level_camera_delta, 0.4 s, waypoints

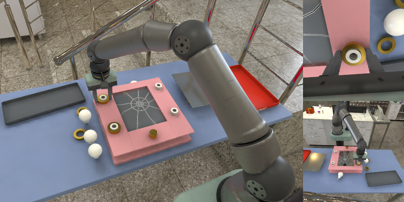R -143 687 682, 1 100 0, -92 1 -39, 47. Base. Camera 1626, 6 71 70, 100 -8 0

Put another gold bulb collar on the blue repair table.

R501486500500500500490 B500500500
